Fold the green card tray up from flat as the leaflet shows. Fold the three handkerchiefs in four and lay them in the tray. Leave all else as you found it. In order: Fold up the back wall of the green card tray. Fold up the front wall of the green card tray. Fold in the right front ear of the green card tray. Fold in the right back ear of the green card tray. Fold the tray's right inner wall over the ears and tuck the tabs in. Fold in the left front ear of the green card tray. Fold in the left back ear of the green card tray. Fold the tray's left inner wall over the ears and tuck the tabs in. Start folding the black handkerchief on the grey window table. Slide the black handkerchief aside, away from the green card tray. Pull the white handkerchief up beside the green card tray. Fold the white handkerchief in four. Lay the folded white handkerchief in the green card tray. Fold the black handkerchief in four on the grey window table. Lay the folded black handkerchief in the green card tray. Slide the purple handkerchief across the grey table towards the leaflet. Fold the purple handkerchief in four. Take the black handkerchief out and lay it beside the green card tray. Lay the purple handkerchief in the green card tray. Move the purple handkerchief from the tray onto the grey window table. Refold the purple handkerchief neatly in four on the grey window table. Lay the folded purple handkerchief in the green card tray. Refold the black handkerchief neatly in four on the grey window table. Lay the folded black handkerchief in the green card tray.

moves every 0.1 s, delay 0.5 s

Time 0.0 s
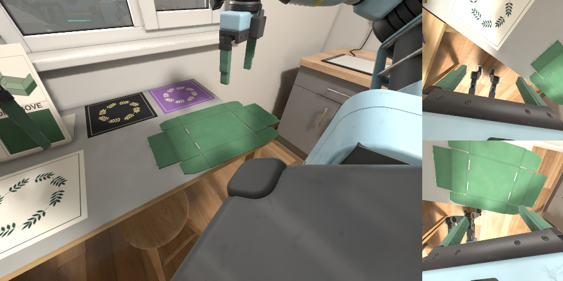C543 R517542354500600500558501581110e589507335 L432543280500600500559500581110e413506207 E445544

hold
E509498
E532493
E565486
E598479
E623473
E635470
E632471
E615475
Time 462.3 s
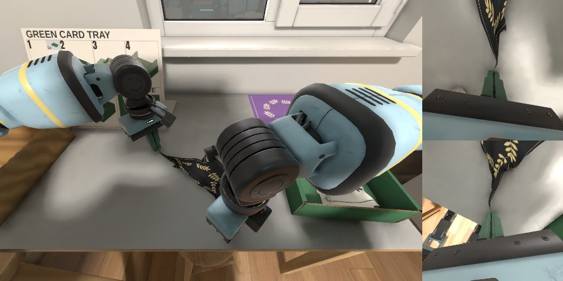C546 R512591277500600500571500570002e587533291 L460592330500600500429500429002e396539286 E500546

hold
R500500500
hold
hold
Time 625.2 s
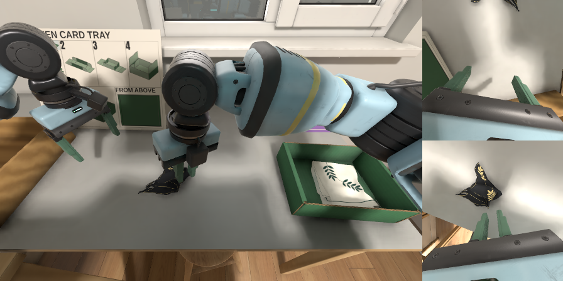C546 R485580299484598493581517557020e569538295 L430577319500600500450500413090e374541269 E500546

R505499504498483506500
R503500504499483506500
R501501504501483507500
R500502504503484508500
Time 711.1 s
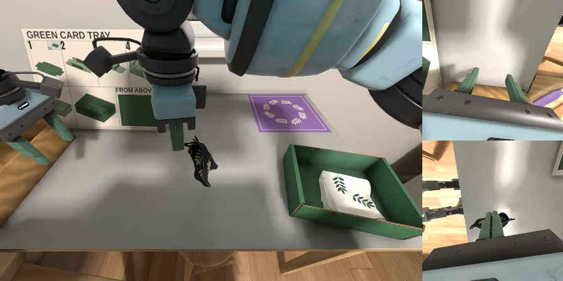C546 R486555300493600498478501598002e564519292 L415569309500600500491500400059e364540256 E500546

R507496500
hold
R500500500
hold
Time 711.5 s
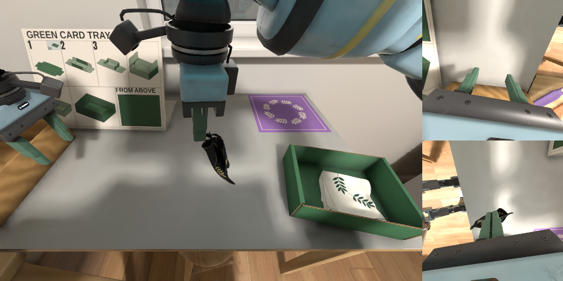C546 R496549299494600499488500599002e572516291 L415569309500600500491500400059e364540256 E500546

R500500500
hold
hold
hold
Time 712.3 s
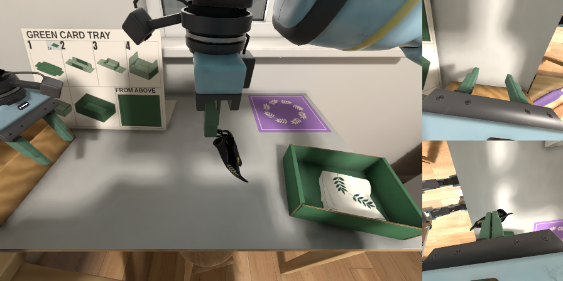C546 R499547299495600500492499600002e575515290 L415569309500600500491500400059e364540256 E500546

hold
hold
hold
hold
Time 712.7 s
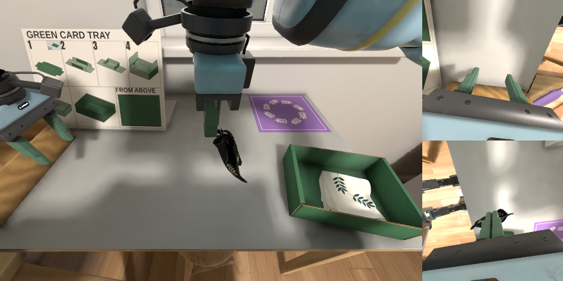C546 R499547299495600500492499600002e575515290 L415569309500600500491500400059e364540256 E500546

hold
hold
hold
hold
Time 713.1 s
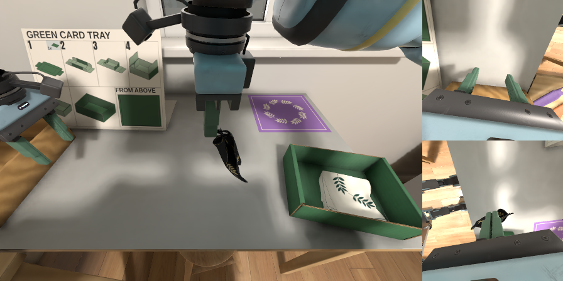C546 R499547299495600500492499600002e575515290 L415569309500600500491500400059e364540256 E500546

R508500501500501500500
R516499501e515500497
R526499501499501499500e523500495
R533498502499502499500e529501493
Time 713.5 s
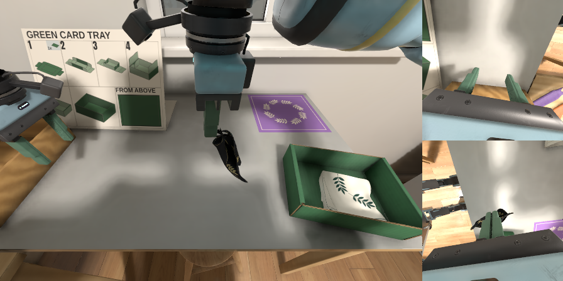C546 R499547299495600500492499600002e575515290 L415569309500600500491500400059e364540256 E500546

R536498502500502499500
R536498502500502499500
R535498502500502498500e530494486
R535499502e530491483
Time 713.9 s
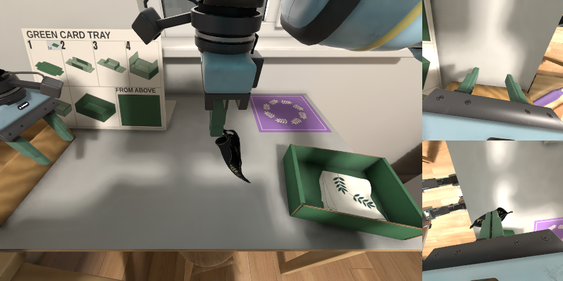C546 R503547299495600500493499600002e579514289 L415569309500600500491500400059e365539256 E500546

R535498502500501499500e530498484
R537498503500502499500
R537499502500502498500 L500500500
R535500500500502498500
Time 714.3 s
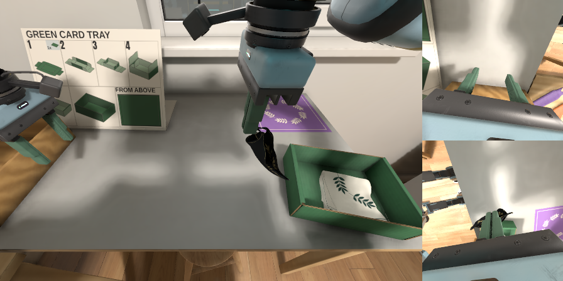C546 R518546300497600500495500600002e591516286 L415569309500600500491500400059e364539256 E500546

R535500498500502499500
R535500497499502499500
R535501495499502499500e525505480
R534502494500502500500
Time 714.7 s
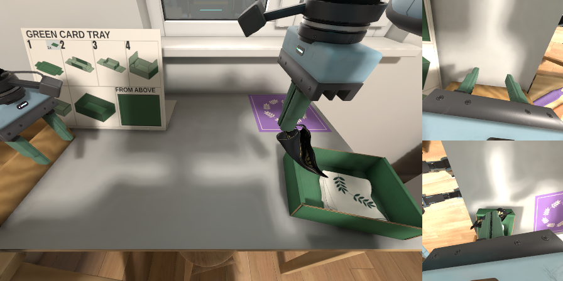C546 R533545301498600500498500600002e604514279 L415569309500600500491500400059e364539256 E500546

R534502492
R534503492500502499500
R533505492
R531508493500502500500
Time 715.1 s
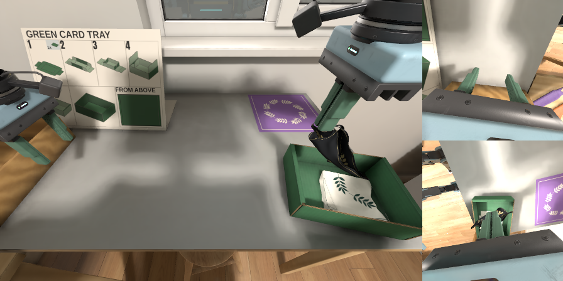C546 R547545300500600500500500600002e615518272 L415569309500600500491500400059e364539256 E500546

R528513493
R523519494
R516525496e513511482
R511529497
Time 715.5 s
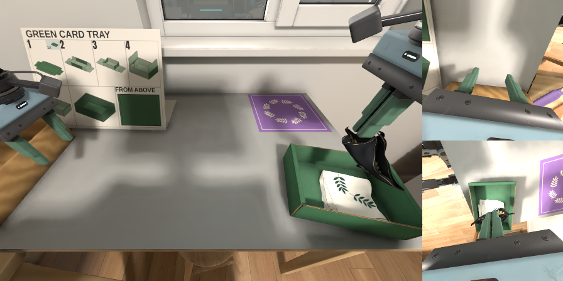C546 R563546297500600500503500600002e625521262 L415569309500600500491500400059e364539256 E500546

R506526498
R502520500
R500510500
hold
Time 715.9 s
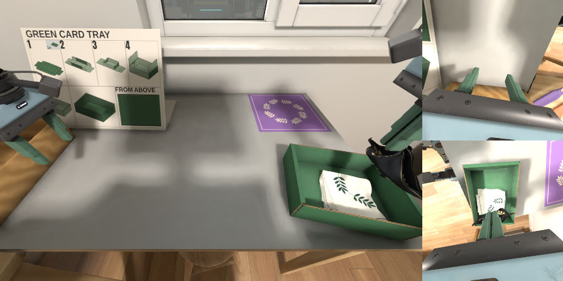C546 R575552294500600500505500600002e633527253 L415569309500600500491500400059e364539256 E500546

hold
hold
hold
hold
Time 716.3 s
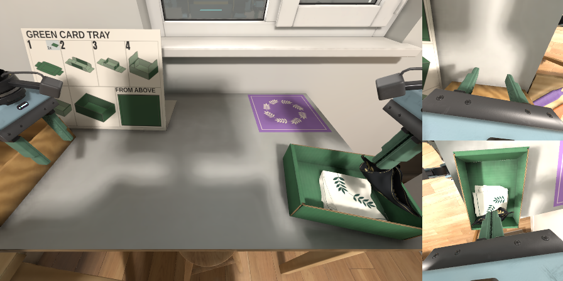C546 R579562293500600500505500600002e637532248 L415569309500600500491500400059e364540256 E500546

hold
hold
hold
hold
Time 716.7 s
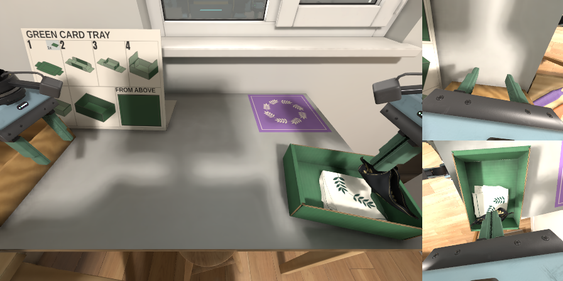C546 R579564293500600500505500600002e637532248 L415569309500600500491500400059e364539256 E500546

hold
hold
hold
hold
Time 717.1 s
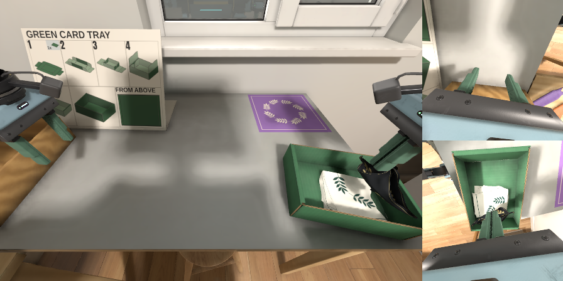C546 R578563293500600500505500600002e637532248 L415569309500600500491500400059e364539256 E500546

hold
hold
R497503501
R494506502
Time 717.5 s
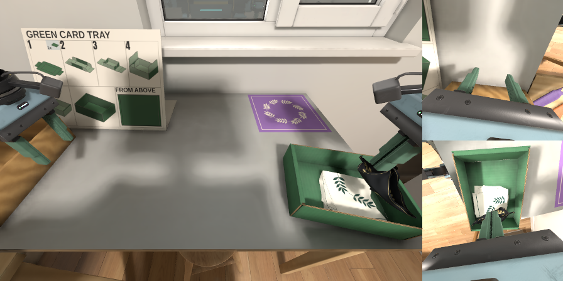C546 R578563293500600500505500600002e637532248 L415569309500600500491500400059e364539256 E500546

R491509503
R488511504
R487513504
R488513503
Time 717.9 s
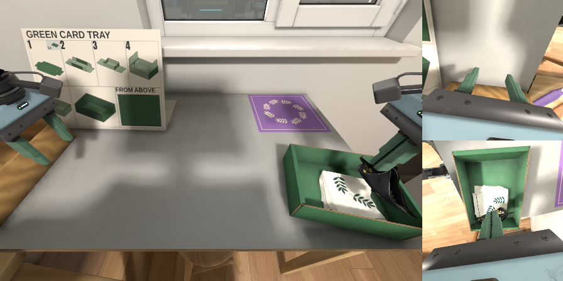C546 R578563293500600500505500600002e637532248 L415569309500600500491500400059e364539256 E500546

R489513503
R489514503
R490515503
R490515502e495500507
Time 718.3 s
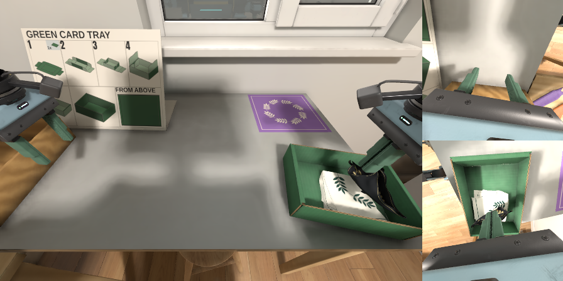C546 R575567294500600500505500600002e635532251 L415569309500600500491500400059e364539256 E500546

R491516502
R492516502
R492517502
R492516502
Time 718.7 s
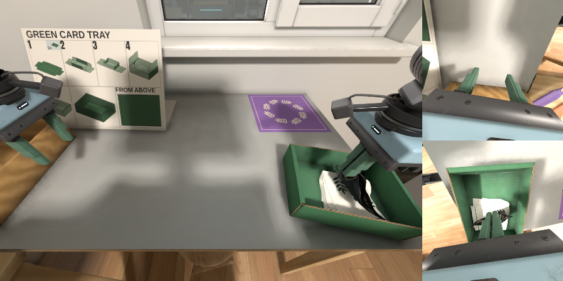C546 R570573296500600500505500600002e633534255 L415569309500600500491500400059e364539256 E500546

R494516501
R495516501
R496514501
R496510501
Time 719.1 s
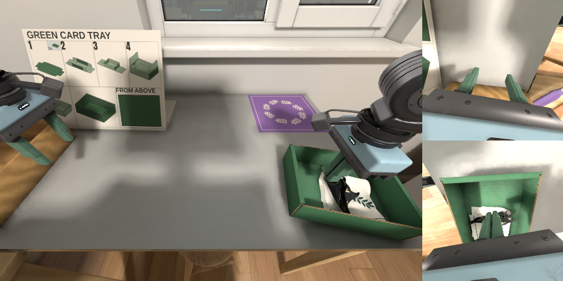C546 R566580297500600500505500600002e632536258 L415570309500600500491500400059e364540256 E500546

R498505500
hold
hold
R500500500500500500512
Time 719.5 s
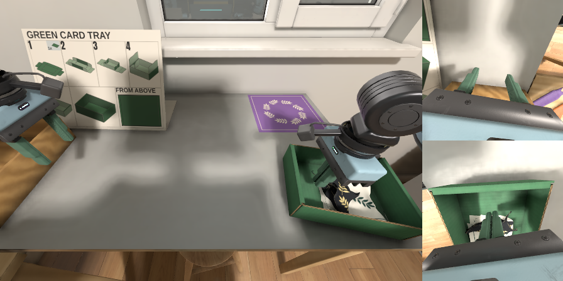C546 R563587298500600500505500600002e630539260 L415570309500600500491500400059e364540256 E500546

hold
hold
hold
hold
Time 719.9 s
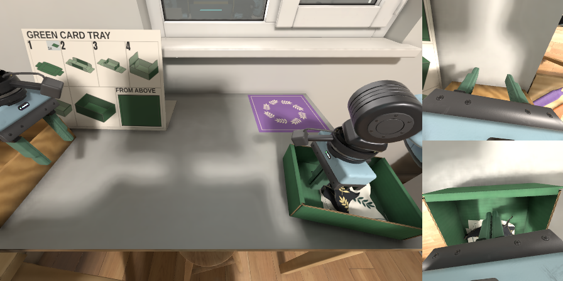C546 R562590298500600500505500600002e630540261 L415570309500600500491500400059e364540256 E500546

hold
R496496501
R493492502500500500503
R493485502
